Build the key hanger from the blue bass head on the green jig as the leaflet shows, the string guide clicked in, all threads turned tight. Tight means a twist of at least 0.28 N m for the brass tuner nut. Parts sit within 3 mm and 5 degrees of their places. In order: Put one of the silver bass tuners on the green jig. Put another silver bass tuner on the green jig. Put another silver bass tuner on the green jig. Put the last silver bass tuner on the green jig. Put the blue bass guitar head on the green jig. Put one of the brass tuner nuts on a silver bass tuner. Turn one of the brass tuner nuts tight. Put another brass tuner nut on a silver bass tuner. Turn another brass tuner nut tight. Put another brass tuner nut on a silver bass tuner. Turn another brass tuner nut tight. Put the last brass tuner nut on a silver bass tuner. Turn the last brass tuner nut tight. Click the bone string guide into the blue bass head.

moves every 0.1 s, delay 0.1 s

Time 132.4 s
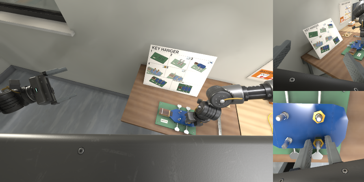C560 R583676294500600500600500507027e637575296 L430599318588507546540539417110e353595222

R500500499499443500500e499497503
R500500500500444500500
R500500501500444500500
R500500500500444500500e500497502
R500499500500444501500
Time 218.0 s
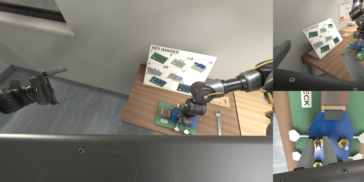C560 R569677298500600500513500599018e622577310 L430599318588507546540539417110e354595222

R500500500500555500500
R500500500500555500500e500500500
R500500500500554500500
R500500500500554500500
R500500500500555500500
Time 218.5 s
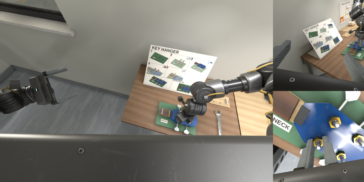C560 R569677298500600500590500544018e623579309 L430599318588507546540539417110e354595222

R500500500500554500500
R500500500500554500500e498502499
R500500500500555499500
R500500500500555500500
R500500500500554500500
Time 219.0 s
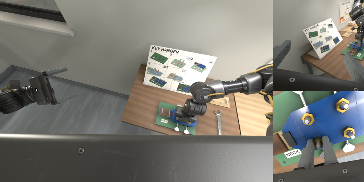C560 R569677298500600500587500451018e624580307 L430599318588507546540539417110e353595222

R500500500500555500500e500502499
R500500500500554500500
R500500500500554500500
R500500500500555500500
R500500500500554500500e499501500
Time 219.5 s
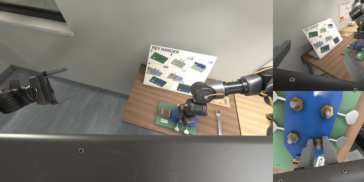C560 R569677298500600500508500400018e625582306 L430599318588507546540539417110e353594222

R500500500500550500500
R500500500500547500500
R500500500500545500500
R500500500500542500500
R500500500500528500500
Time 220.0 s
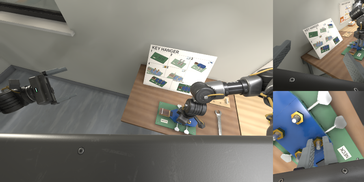C560 R569676298500600500436500423018e625583305 L430599318588507546540539417110e353594222

hold
hold
hold
R500500500500502500510
R500500500500502500507
hold
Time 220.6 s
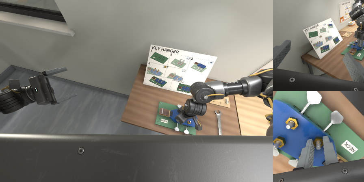C560 R569676298500600500420500440020e625583305 L430599318588507546540539417110e353594222

hold
hold
hold
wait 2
R500500500500487500500
R500500500500474500500e499496503
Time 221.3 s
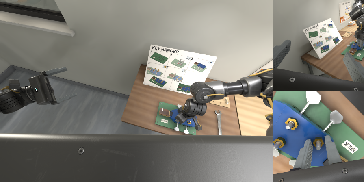C560 R569676298500600500420500440027e625583305 L430599318588507546540539417110e353594222

R500500500500468500500
R500497500500469500500
R502483500499477500500
R505470501500485500493
R516470506500486500500
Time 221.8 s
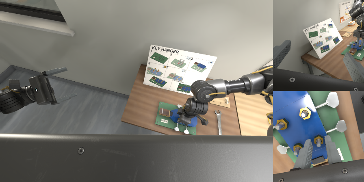C560 R569672298500600500457500410027e625581306 L430599318588507546540539417110e353594222

R528479510500483500500
R537489513500480500500
R541496514500480500500
R543500514500480500500e529484468
R542500515500479500500
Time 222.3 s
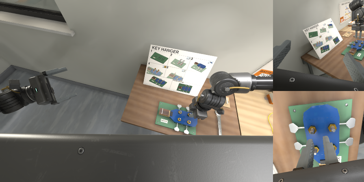C560 R585664304500600500488500401020e638570297 L430599318588507546540539417110e353595222

R541500515500479500500
R541500515500479500500
R542500515500479500500
R542500515501479500500
R542500515501479500500
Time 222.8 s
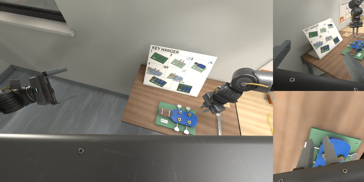C560 R607665312500600499525499403020e649564283 L430599318588507546540539417110e354595222

R541499514500480499500
R541499515500480499500
R540500515500479500500
R542500514500479500500e503493495
R542500514500479500500
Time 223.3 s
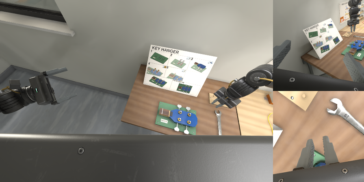C560 R628665319500600499558500419020e652561276 L430599318588507546540539417110e354595222

R542500515501480500500
R541500515501480500500
R541499515500479499500
R541500515500479499500
R541501514500479500500
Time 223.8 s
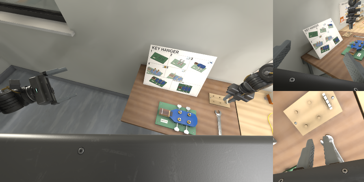C560 R649665327500600500584500445020e652559277 L430599318588507546540539417110e353595222

R539505513500480500500
R528516510501483499500
R516525506501487499500
R506520502
R501508500500498500500
